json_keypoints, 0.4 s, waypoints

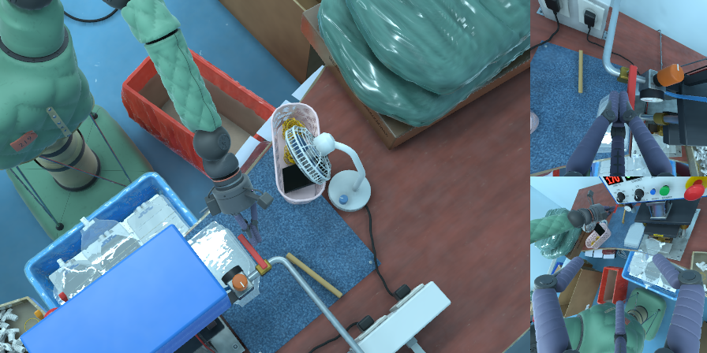R 433 -127 1247, 48 62 -62, 73 -67 -10, 102. L 763 238 985, 74 -15 -65, 42 -66 63, 2. Camera 1016 62 2283, -26 21 -94, 62 78 0
{"right": {"points": [374.8, -201.9, 1320.9, 388.2, -86.3, 1253.4, 477.6, -168.2, 1240.9]}, "left": {"points": [673.3, 256.1, 1063.6, 767.2, 231.1, 992.3, 758.1, 245.5, 978.6]}}

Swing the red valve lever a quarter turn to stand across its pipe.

{"right": {"points": [374.8, -205.8, 1320.1, 388.3, -90.0, 1252.9, 477.7, -172.0, 1240.2]}, "left": {"points": [650.0, 277.6, 1093.8, 740.2, 247.1, 1020.2, 732.2, 260.8, 1007.4]}}
